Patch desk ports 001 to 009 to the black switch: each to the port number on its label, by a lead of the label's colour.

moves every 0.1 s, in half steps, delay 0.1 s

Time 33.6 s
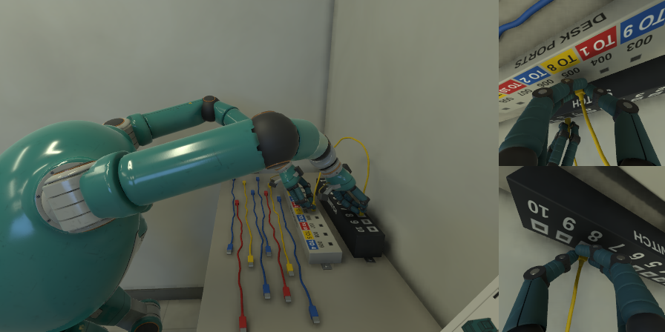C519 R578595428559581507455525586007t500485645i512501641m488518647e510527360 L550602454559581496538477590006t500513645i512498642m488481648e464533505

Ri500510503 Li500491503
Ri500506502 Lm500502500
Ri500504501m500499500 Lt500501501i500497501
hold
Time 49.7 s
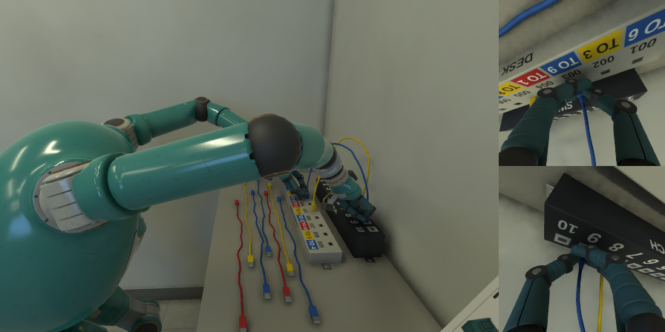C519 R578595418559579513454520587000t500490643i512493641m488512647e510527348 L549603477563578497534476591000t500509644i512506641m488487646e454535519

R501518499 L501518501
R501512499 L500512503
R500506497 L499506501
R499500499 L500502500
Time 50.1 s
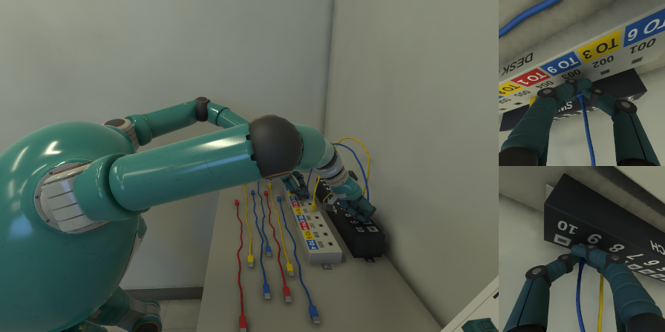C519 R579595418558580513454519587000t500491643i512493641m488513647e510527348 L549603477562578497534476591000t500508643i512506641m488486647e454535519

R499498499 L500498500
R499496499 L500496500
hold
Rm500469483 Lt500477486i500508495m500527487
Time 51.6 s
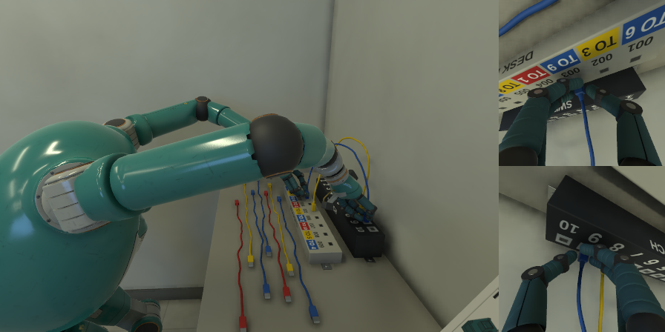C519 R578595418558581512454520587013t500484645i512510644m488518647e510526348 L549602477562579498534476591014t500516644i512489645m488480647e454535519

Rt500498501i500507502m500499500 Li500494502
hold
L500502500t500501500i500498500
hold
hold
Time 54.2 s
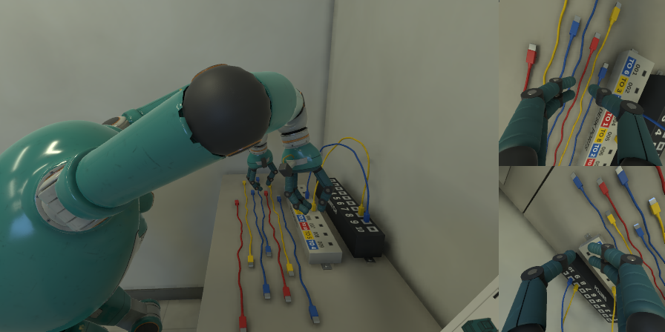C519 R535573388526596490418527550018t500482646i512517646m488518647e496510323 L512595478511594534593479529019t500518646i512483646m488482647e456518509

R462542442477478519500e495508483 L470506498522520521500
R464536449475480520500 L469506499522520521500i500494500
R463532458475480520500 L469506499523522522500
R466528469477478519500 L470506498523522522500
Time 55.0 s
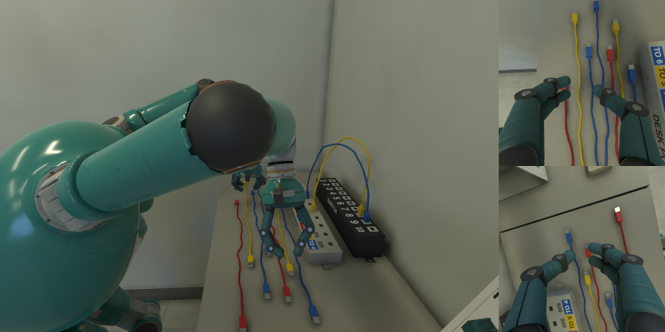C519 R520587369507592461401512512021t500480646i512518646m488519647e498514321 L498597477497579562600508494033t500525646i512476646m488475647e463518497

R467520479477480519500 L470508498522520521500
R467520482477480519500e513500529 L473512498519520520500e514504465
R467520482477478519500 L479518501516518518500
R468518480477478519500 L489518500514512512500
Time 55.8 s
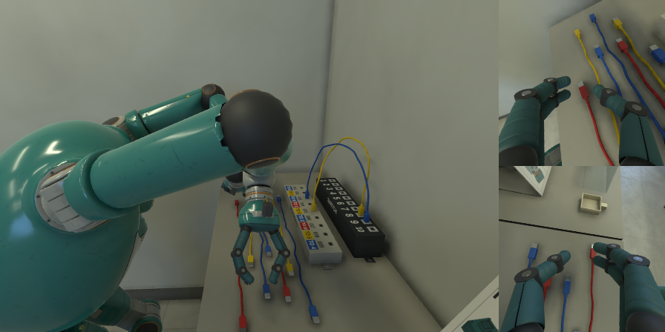C519 R505596359501573432404482480033t500474646i512525646m488524647e504517333 L490602477497562579592533478033t500525646i512476646m488475647e469522486

R478526488481484515500
R488524492487486512500
R494520497493492507500
R499512499496496504500
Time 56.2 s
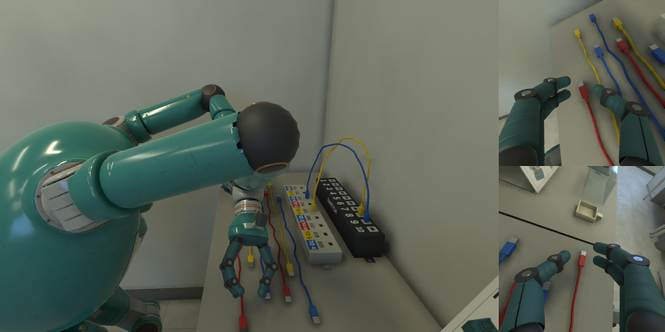C519 R501601356503563422410468471033t500474646i512525646m488524647e507521340 L490602477497561579592533478033t500525646i512476646m488475647e469522486

R500504500
R500502500500500500500
hold
R500500500
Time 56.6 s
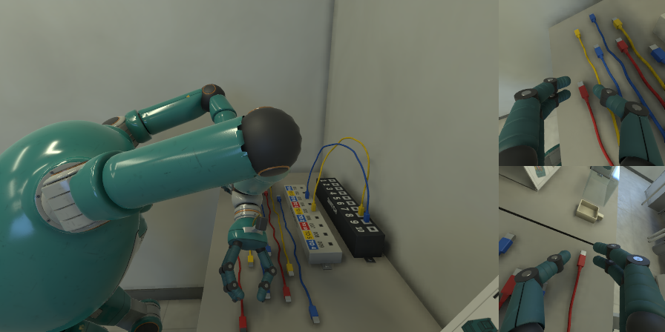C519 R500602356503561421411466470033t500474646i512525646m488524647e508523341 L490602477497561579592533478033t500525646i512476646m488475647e469522486

hold
Rt500501500m500499500 Lt500499500m500502500
R497504500t500505500i500496500m500495500e500496506 L500504503500498500500t500495500i500505500m500506500
R496512498 L498510504500496500500
R493520498500498500500t500505500i500496500m500495500 L497518506500492500500t500495500m500506500
R490526495t500504500i500496500m500496500 L498524507500490500500t500499500i500501500m500501500
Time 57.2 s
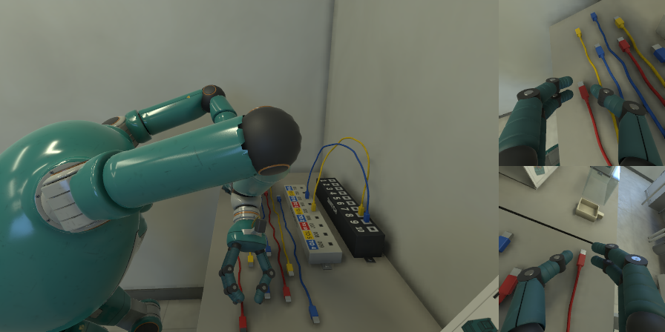C519 R500604355503561421411466470026t500478646i512522646m488521647e508523342 L490604477495561579592533480024t500521646i512479646m488480647e469522486

R489528494501498499500t500501500i500500501m500499500 L498526507500492500500t500493498i500505499m500505498
R490528495501498499500t500507498i500496499m500495499 L497524506500494500500t500498500i500503500m500501500
R494526497t500501500i500498500m500499500 L497522503500496500500t500495498i500503499m500505499
R499522499t500505499i500496499m500496499 L500518503t500501501i500499501m500499501
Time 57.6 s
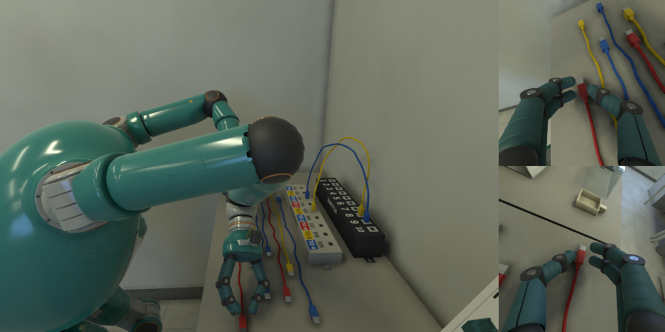C519 R498610354505562422411467469018t500483645i512519646m488517646e510526343 L489609479491561578593533485017t500517645i512483646m488483646e470527486

R500518500t500498501i500499501m500501501 L501516501t500502501i500500501
R500514500t500500501i500500501m500500501 L500512500t500502501m500500501
R500510500t500503501i500496501m500496501 L499508499t500496500i500505500m500505500
R500508500t500505500i500495500m500494500 L500506500t500495500i500506500
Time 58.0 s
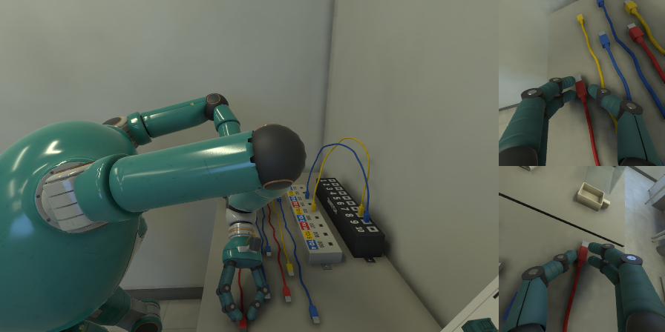C519 R498614354505562422411467469017t500483646i512517647m488517647e510529345 L489612479490561578593533485017t500518645i512483647m488484647e471529486

Rt500506500i500494500m500494500 L500506500i500506499m500506499
R500504500t500501500i500494500m500498499 L500506500t500501501i500506500m500501500
R500506500t500499500i500494500 Lt500502500i500505500
Ri500494500 Lt500502500i500505500
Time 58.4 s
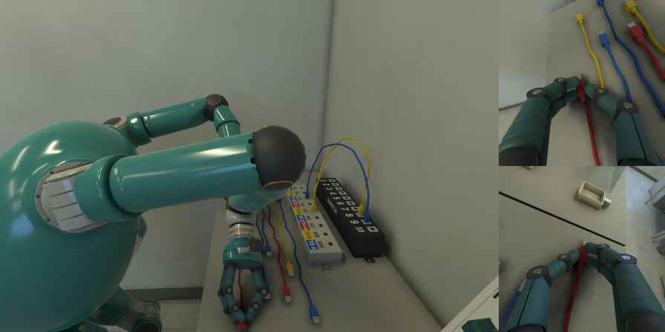C519 R498614354505562421411467469008t500488646i512511647m488514648e511530345 L490613479491561579593533486008t500513645i512490647m488486647e471530486

Rt500501500i500499499m500497499 Li500506499
Rt500514494i500490495m500486495 L499506499t500493497i500506497m500508497
Rt500525486i500482489m500477489 Lt500480491i500514493m500518492
Rt500531479i500477486m500470484 Lt500470482i500520487m500527486
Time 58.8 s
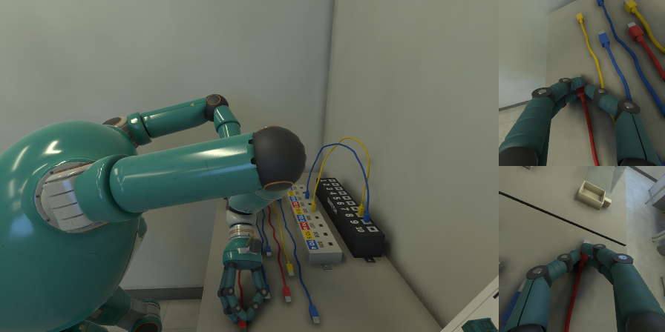C519 R498614354505562421411467469000t500492644i512501643m488514647e511530345 L490613479491561579593533486001t500510644i512498644m488487647e471530486

Rt500528481i500483490 Lt500472482i500518488m500529484
R499504499500500500500t500527483m500469484 Lt500473483i500515491m500531484
Rt500526484 Lt500475484
R499502499i500488493 L499502501t500475485i500513493m500532483
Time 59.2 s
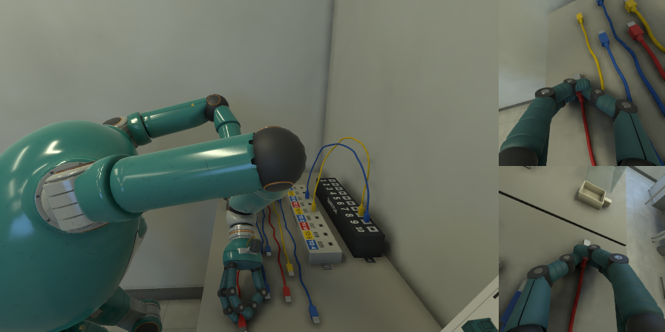C519 R498614354505562421411467469000t500493643i512496641m488515647e511530345 L490613479491561579593533485000t500507642i512504641m488486647e471530486

R499498499 L499498501
R497488500 L497488500
R497474500t500523486i500489494m500470485 L499474499t500478487i500510493m500530484
R501462501501502499500t500518490i500494496m500474487 L501464499497498497500t500483491i500506496m500526487
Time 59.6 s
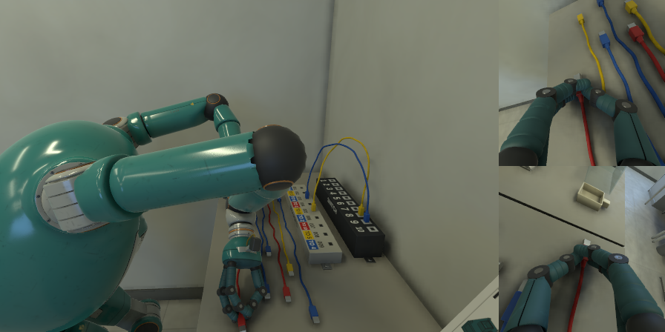C519 R497612354505562421411467469000t500493643i512497641m488515647e510529344 L489610479491561578593533485000t500508643i512504641m488486647e471528486

R507454504506506495500t500512495i500498499m500478491e485462481 L504460499495494494500t500488495i500502499m500521491
R514454509510510490500t500509496i500501500m500481492e483458472 L513462496490490490500t500492497i500499500m500518492
R524460514517514486500i500499500 L523470492486484485500
R532466517520518484500 L530476491481480482500t500490496i500501499
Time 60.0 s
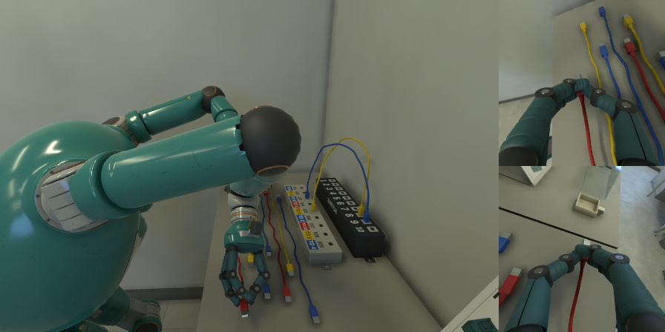C519 R499603356504566425408474472000t500492644i512499642m488515648e508522340 L491603478490566574596527489000t500509644i512502642m488486647e468523489

R536468518523522481500 L533480491478480479500
R536468518522522480500 L531482490478480477500
R536468518522522480500 L531484490480480478500
R536470518523520481500 L531484490480480478500
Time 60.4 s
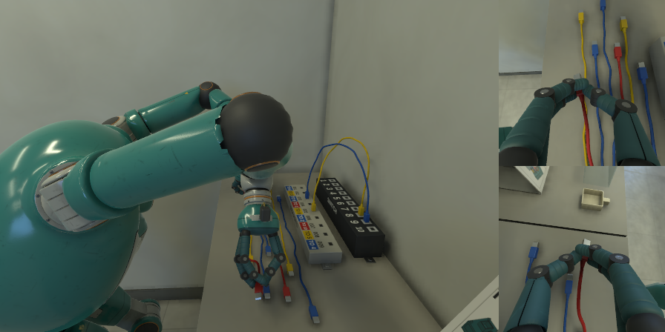C519 R508596361503579438401493486000t500492644i512499643m488515648e502516330 L499599476492580560600508502000t500509644i512502642m488486647e465520495

R536470518525520480500 L533484491478478477500
R536470518525520480500 L533482491478478477500
R535470517523522481500 L531484490478480479500
R535468517522522480500e481486477 L531484490478480479500
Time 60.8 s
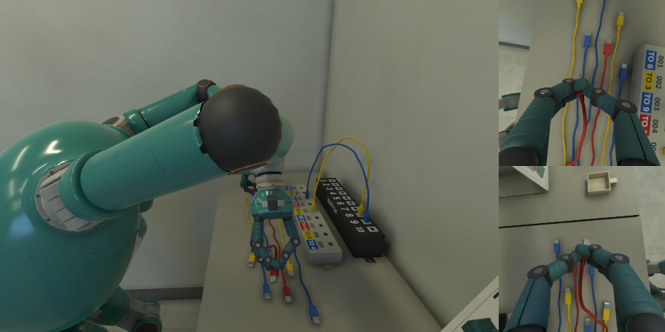C519 R515590365506587452400507499000t500492644i512499643m488515648e499515324 L505596474497588547599495516000t500509644i512502642m488486647e462518499

R536470518522520480500e481486480 L530484491480480478500e485490519
R536468521525520480500 L530482491478480477500
R536464527525522480500 L531482490478478477500
R536460532523522481500 L533482486478478479500
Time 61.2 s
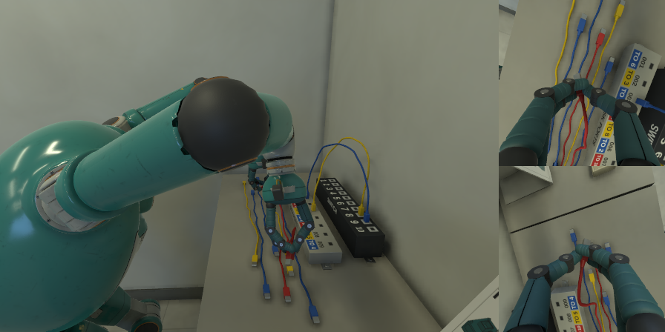C519 R523583369513593466404520518000t500492644i512499643m488515648e496513319 L512592471507594533593482533000t500509644i512502642m488486647e459517504

R535456541523520481500 L532480481478480479500
R537454545523520481500 L532478478478480477500
R537452548523522478500 L533476474478480477500
R537452548523522478500 L534474471480480478500m500519492
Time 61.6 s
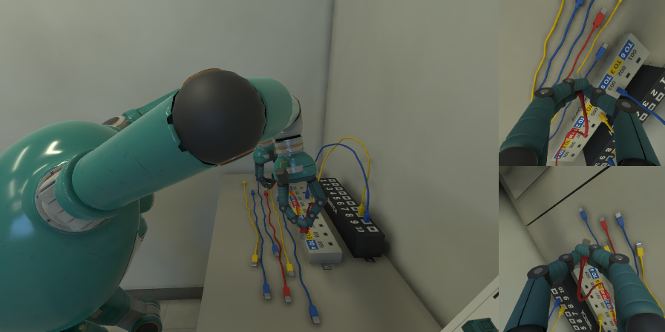C519 R531574379522596480411528537000t500492644i512499643m488515648e495511319 L519588467519596519583474550000t500509644i512502642m488486647e457517507

R537452548525520480500e498482515 L534474471480480478500
R537452545523520481500e501488516 L534476471477480478500
R537452548523522481500e508498517 L534476471477478478500
R537454548523522481500 L532476473478478479500
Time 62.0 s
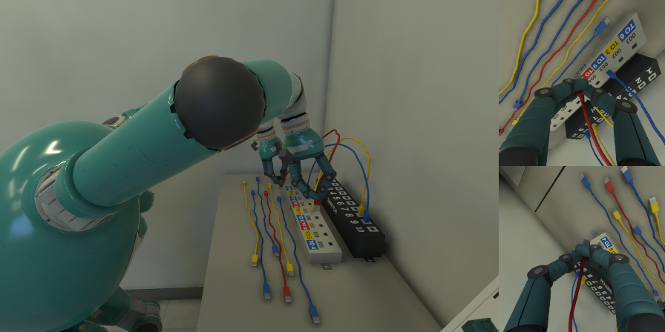C519 R539563389534594493424532556000t500492644i512499643m488515648e495508322 L527583460532594508569471566000t500509644i512502642m488486647e456516508

R537454548523520478500 L534474471480480478500
R537460545522520480500 L532476470478480477500
R540468542523520481500t500509496m500480491 L532476470478480477500
R544492536520516484500 L532478473478480479500e502494493
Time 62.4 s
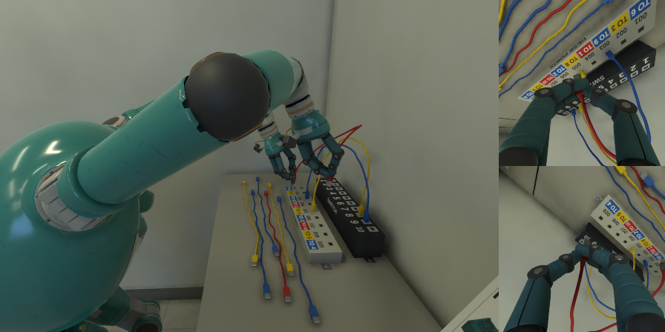C519 R547553400547588502438531573000t500492644i512499643m488515647e496507327 L535577454548588500552472581000t500509644i512502642m488486647e456516508

R549522526515512486500 L529480473479482481500
R553548516512510489500 L525482477485486484500
R555566509510510490500 L518488484489490488500
R556572508509508492500e519528512 L510494490493494493500
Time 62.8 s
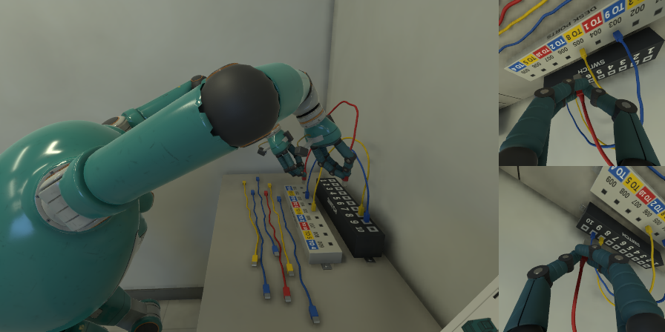C519 R558559405555583507448527581000t500491644i512498642m488514647e499509331 L541573449559581495538477590000t500509644i512502642m488486647e456515507

R556574508509506492500t500514494i500496498m500478490 L503498497
R555572506507506493500t500517491i500493496m500476488
R552570506507506493500t500520489i500491495m500473486
R548562507507506493500t500519490i500493496m500474487
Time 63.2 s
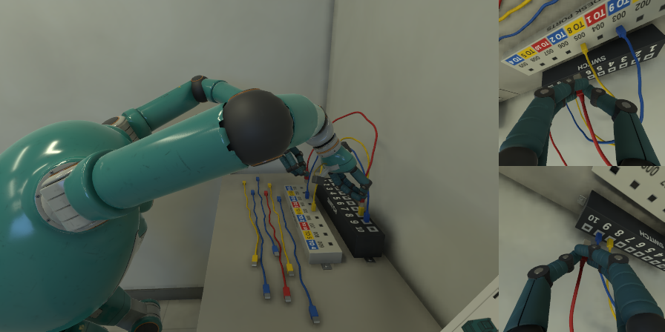C519 R570575407559580509454525585000t500492644i512497642m488514647e504517334 L542572448561579495536478591000t500509644i512502642m488486647e457515506

R541552506504504496500t500513494i500497498m500478489
R530538502t500511495i500499499m500479490
R518524502501500499500t500509496i500500499m500481491 Lt500491496i500502499m500520491
R508510500
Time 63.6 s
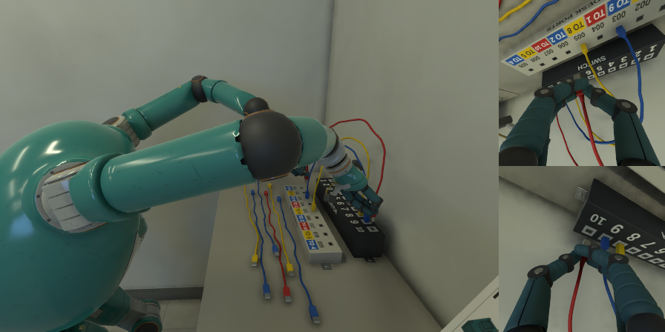C519 R578585408561579509457523587000t500491644i512498642m488514647e508523338 L542572448561579495536478591000t500509644i512502642m488486647e457515506

R503502500t500510495
hold
hold
hold
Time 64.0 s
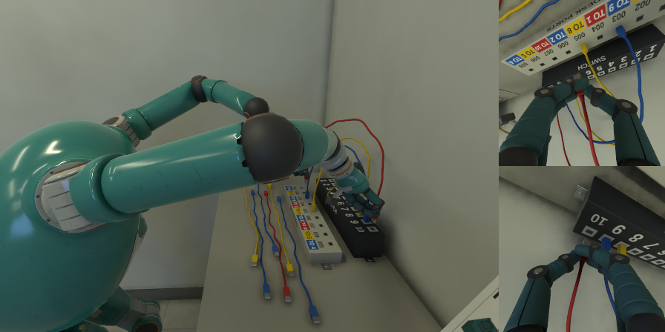C519 R579586409562578510457523587000t500491645i512498642m488514647e508524338 L542572448561579495536478591000t500509644i512502642m488486647e457515506

R499506501e501496507
R501514501499498501500
R501520501
R501524501499496501500
R500522503
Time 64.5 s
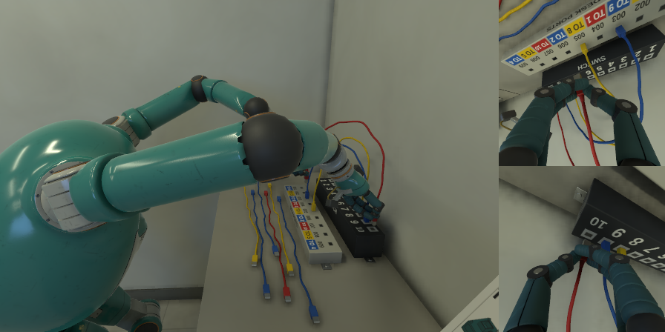C519 R579589409561579510456523587000t500491645i512498642m488514647e508525339 L542572448561579495536478591000t500509644i512502642m488486647e457515506

R500516500
R500512500
R500512500
R500512500t500513494i500498499m500480491
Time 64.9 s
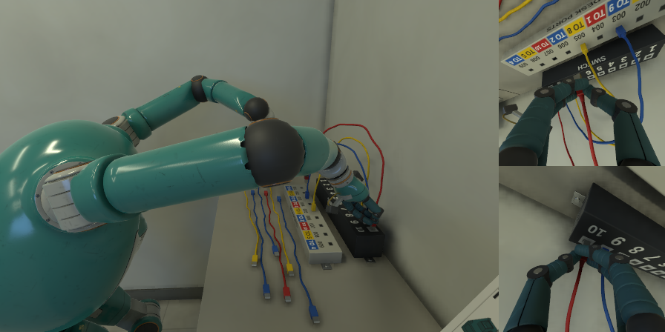C519 R579592409561579510455523586000t500491644i512498642m488514647e509526339 L542572448561579495536478591000t500509644i512502642m488486647e457515506

R500512500499500501500t500516492i500495498m500478489
R500512500t500519491i500493497m500476488
Rt500522488i500491495m500473486
Rt500525486i500489494m500471485
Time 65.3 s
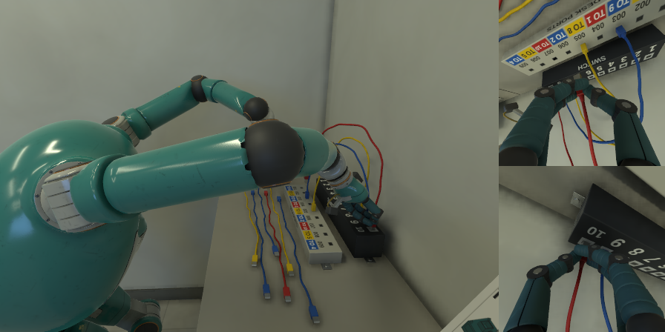C519 R579593409561579510455524586000t500491644i512497641m488513646e509527340 L542572448561579495536478591000t500509644i512502642m488486647e457515506

Rt500528483i500488492m500469482
Rt500527483
R500512500t500527483m500468482
R500518500
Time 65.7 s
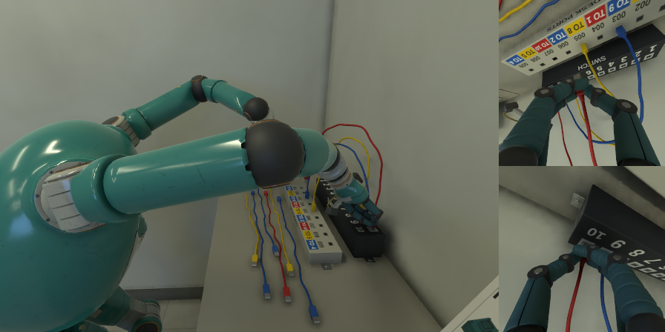C519 R579593409561579510455524586000t500492644i512495641m488514646e509527340 L542572448561579495536478591000t500509644i512502642m488486647e457515506

R501524499
R501530499
R503534497
R503536497t500529481m500471486
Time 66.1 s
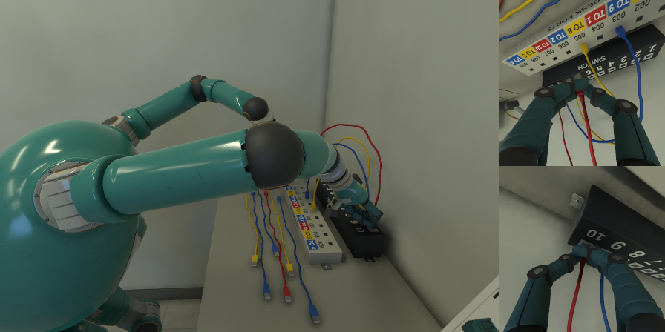C519 R579595409562578511455524586000t500492644i512495640m488514646e509528340 L541572448561579495536478591000t500509644i512502642m488486647e457515506

R501530499
hold
R501524499
R501520499
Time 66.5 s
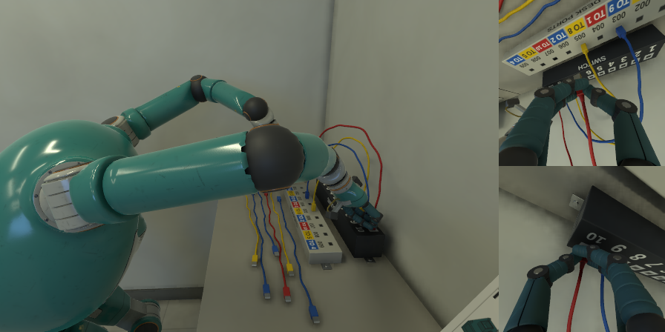C519 R580595409562578511455524586000t500492643i512495640m488514646e509529340 L541572448561579495536478591000t500509644i512502642m488486647e457515506

R500512500
R500506500
R499502501
R499498501 Lt500492497m500521490
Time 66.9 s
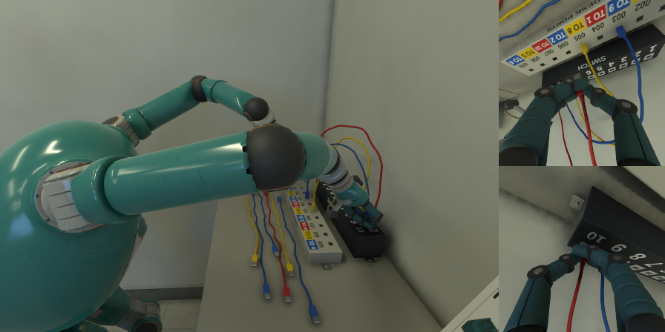C519 R579595409561579510455524586000t500492643i512495640m488514647e509528340 L542572448561579495536478591000t500509644i512502642m488486647e457515506

hold
hold
hold
hold
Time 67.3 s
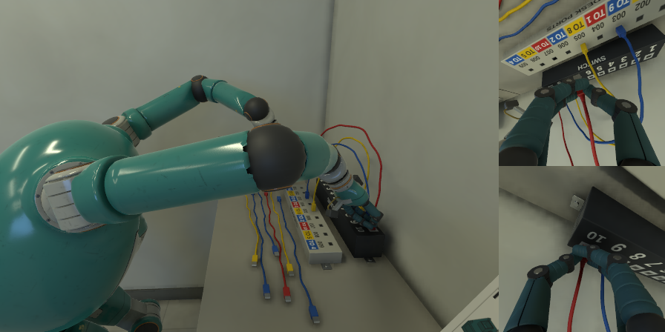C519 R579595409560579510455524586000t500492643i512495640m488514647e509528340 L542572448561579495536478591000t500510645i512502642m488487647e457515506

Rt500521488i500492495m500478490
Rt500506497i500498499m500493498
Rt500499500i500501500m500501500
Rt500498500i500502500m500502500 Lt500490496m500519491
Rt500498500i500503500m500503500
Rt500497500i500506501m500504500
Rt500495501i500515504m500504500
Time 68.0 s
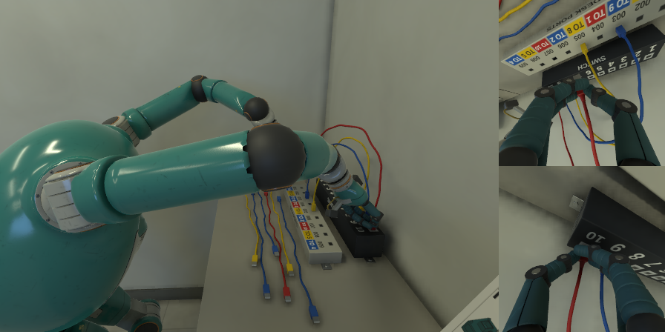C519 R579595409560579510455524586001t500489644i512497640m488517647e509528340 L542572448561579495536478591000t500510645i512502642m488487647e456515506

Rt500495501i500516505m500501500
Rt500496501i500514504m500498499
Rt500497500
Rt500498500i500505501
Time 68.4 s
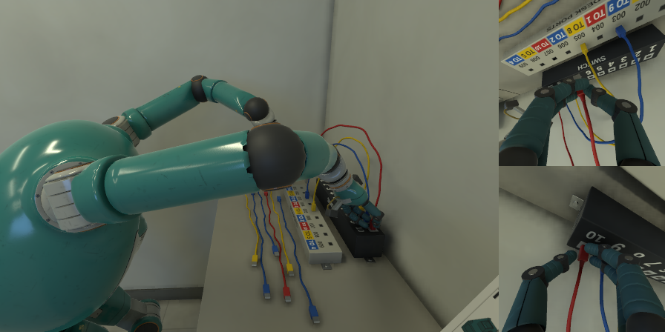C519 R579595409560579510455524586015t500484645i512513645m488518647e509528340 L542572448561579495536478591000t500510645i512502642m488487647e456515506

Ri500503501
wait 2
L500502497
R496496498 L499506487
R490488498e494484497 L497514473
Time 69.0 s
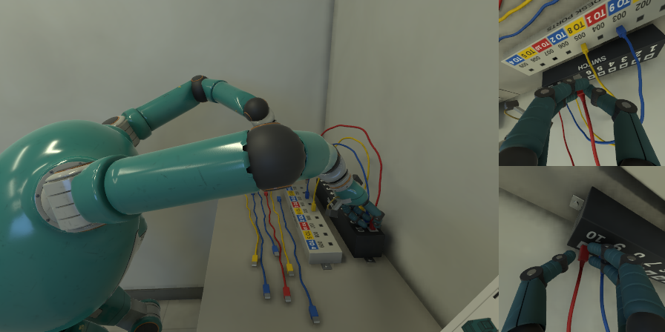C519 R579595409560579510455524586018t500482645i512516646m488517646e509528340 L542573448561579495536478591000t500510645i512502642m488487647e457515506

R480472496 L495524453
R469458496 L496534440
R458446493 L504542439
R449434493 L513550447
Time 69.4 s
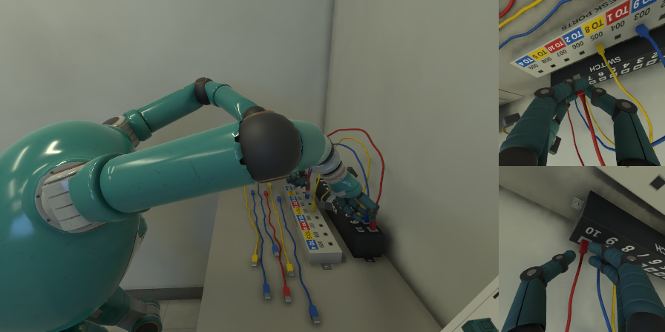C519 R573586408561579510455524586018t500482645i512517646m488517646e507522336 L542580436561579495536478591000t500510645i512502642m488487647e463518498

R444426492 L525554466e530528459
R441424492 L532554481
R439422491 L533546491500500500500
R438426489 L527538497
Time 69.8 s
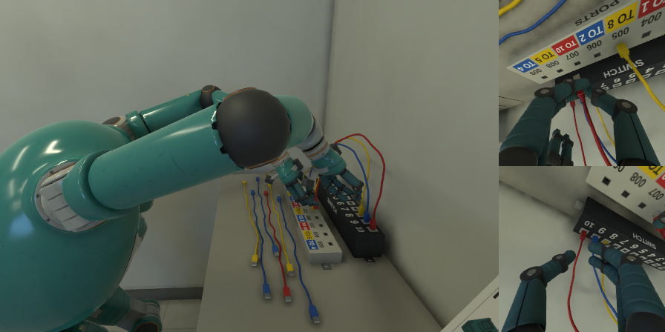C519 R562572406561579510455524586018t500482645i512517646m488517646e503516331 L547590431561579495536478591000t500510645i512502642m488487647e467523492

R438436481e470468471 L520524498
R436454469e467476459 L513514499
R437480452e468494445
R437500441e466506434 L501502501
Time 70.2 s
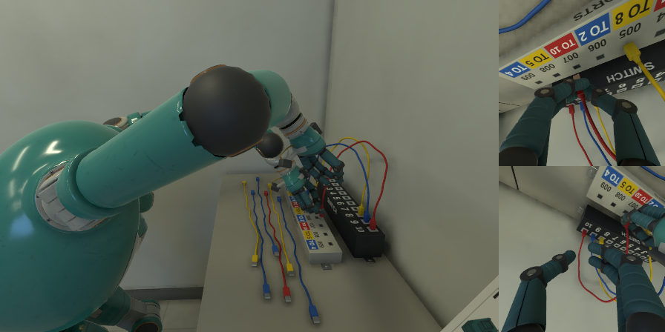C519 R548559401561579510455524586018t500482645i512517646m488517646e496510323 L551594430561579495536478591000t500511645i512502642m488487647e470528489

R440512436
R445514441
R459512456 L500500500
R474508472e486520470
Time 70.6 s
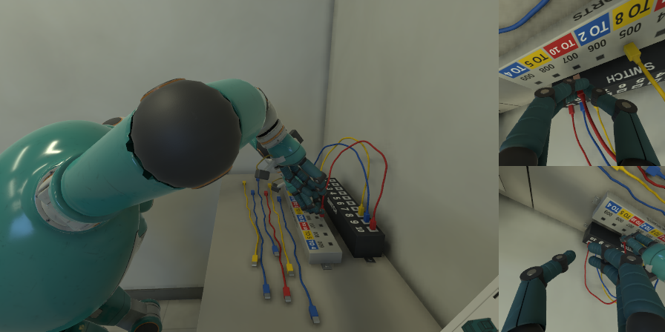C519 R535562387561579510455524586018t500482645i512517646m488517646e489513309 L551595430561579495536478591000t500511645i512502642m488487647e470528489

R489504485
hold
hold
hold
L500506500503500500500
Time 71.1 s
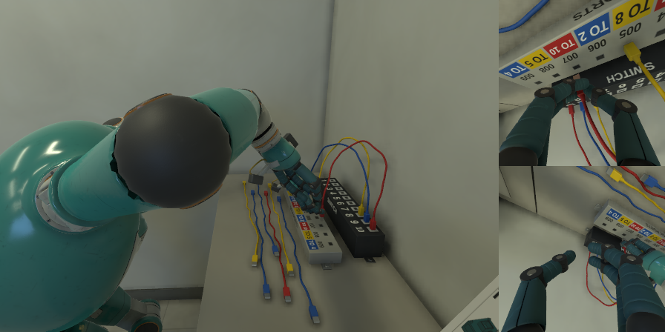C519 R533562385561579510455524586018t500482645i512517646m488517646e487515305 L551595430561579495536478591000t500511645i512502642m488487647e470528489

L500514500507498502500
L503518500508498503500
L501520499508498500500
L501518499
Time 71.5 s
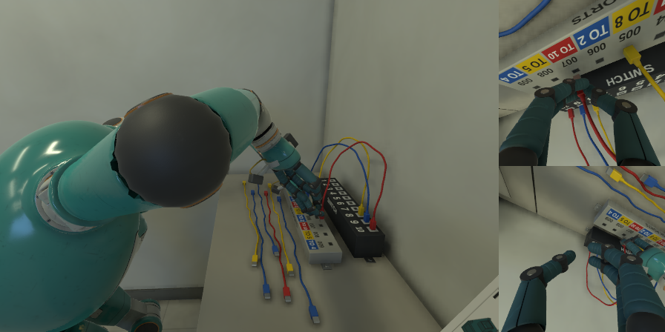C519 R533562385561579510455524586018t500482645i512517646m488517646e487515305 L551597430560580499535475590000t500511645i512502642m488487647e471529487

L500514500503500500500
L500512500
L500510500
L500510500t500488495i500503499m500520491
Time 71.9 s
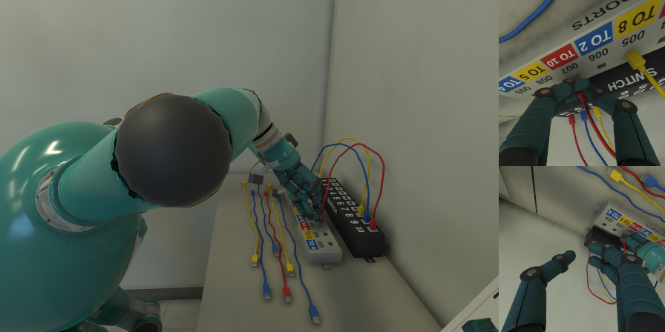C519 R533562385561579510455524586018t500482645i512517646m488517646e487515305 L551600430560580501535472589000t500511645i512502642m488487647e472531485

L500510500t500484493i500506498m500522489
Lt500481490i500508496m500525487
Lt500478488i500510494m500527485
Lt500475486i500511493m500529484
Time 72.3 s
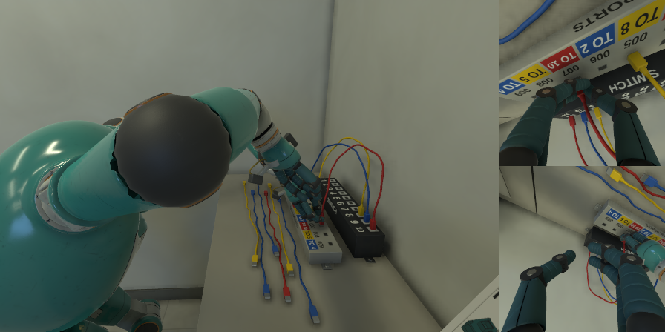C519 R533562385561579510455524586018t500482645i512517646m488517646e487515305 L551601430560580501535472589000t500510645i512504642m488487646e472531485

Lt500473483i500512491m500532481
L500506500i500512492
L501512501t500473483i500512492e500500497
L501516501t500473484m500533481
